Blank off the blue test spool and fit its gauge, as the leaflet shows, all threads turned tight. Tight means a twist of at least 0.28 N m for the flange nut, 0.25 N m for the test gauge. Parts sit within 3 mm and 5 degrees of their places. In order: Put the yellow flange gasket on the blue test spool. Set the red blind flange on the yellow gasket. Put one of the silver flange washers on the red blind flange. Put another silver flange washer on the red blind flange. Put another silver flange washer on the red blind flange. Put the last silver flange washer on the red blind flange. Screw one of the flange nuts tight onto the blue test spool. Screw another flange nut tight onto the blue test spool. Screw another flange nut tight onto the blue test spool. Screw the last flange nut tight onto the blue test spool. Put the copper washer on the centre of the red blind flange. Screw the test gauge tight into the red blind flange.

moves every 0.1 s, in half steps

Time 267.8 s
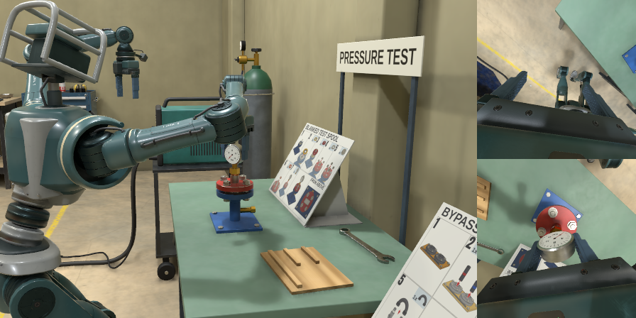C512 R499574597501600499422501563062e494537525 L399534677501600500566499425110e328498661

R500500500500608502500e496486496
R500500500502608502500
R500500500502608502500
R500500500502610502500
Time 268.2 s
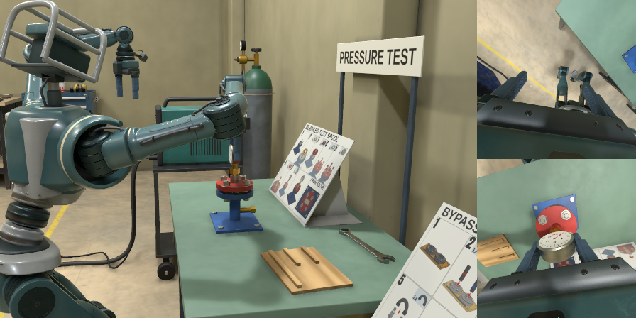C512 R499574597501600499490501600062e493534524 L399534677501600500566499425110e328498661

R500500500502608502500
R500500502502608502500
R500500502502608502500
R500500502504608502500e495484493
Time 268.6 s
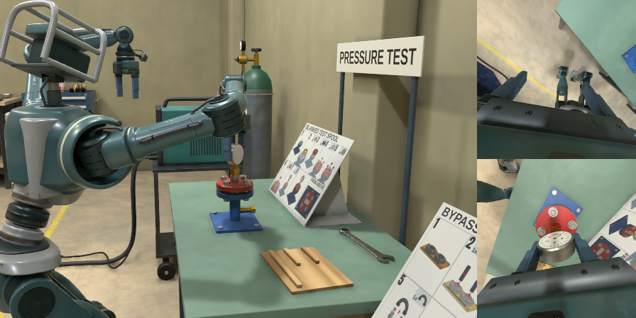C512 R499574597500600499563501577062e493533524 L399534677501600500566499425110e328498661

R500500502504608502500
R500500502504586500500
R500500502504542500500
R500500502502512500500
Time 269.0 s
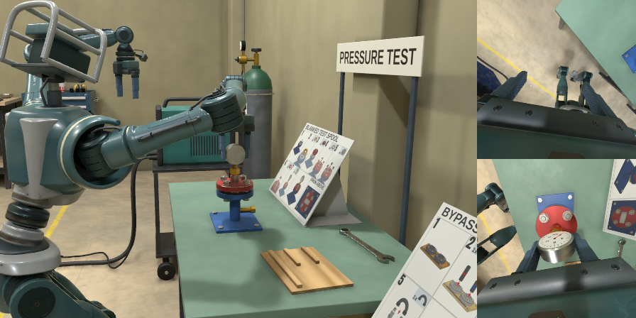C512 R499574597500600499595500530062e492530524 L399534677501600500566499425110e328498661

hold
hold
R500500502502498500515
hold
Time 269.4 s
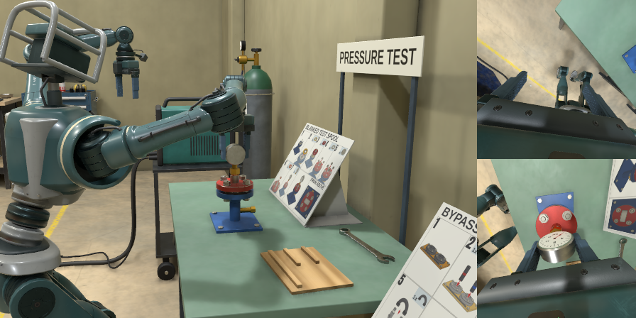C512 R499574597500600499596500530063e492530524 L399533677501600500566499425110e328498661

hold
R500502498502500500500
R500502498502476500500
R500500498500432500500
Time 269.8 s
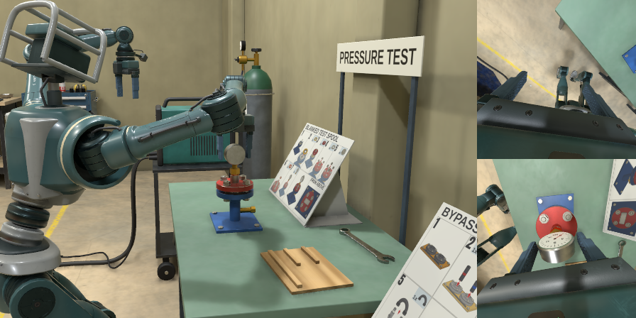C512 R499574597500600500593500535077e492531523 L399534677501600500566499425110e328498661

R500500500500398498500
R500500502500386498500
R500500500500386498500
R500500500500386498500
